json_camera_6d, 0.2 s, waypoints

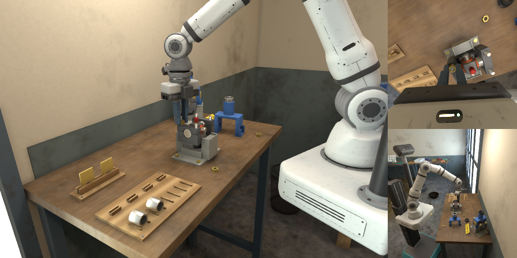R -39 -30 846, 2 93 36, 79 -24 57, 16. Base. Camera 407, -2 -93 -36
{"arm": {"position": [-0.039, -0.030, 0.846], "rotation": [-0.615, -0.271, 0.741, 0.788, -0.235, 0.568], "gripper": 0.016}, "base": [0.000, 0.000, 0.000]}

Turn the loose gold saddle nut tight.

{"arm": {"position": [-0.039, -0.030, 0.845], "rotation": [0.217, -0.356, 0.909, 0.976, 0.065, -0.207], "gripper": 0.000}, "base": [0.000, 0.000, 0.000]}
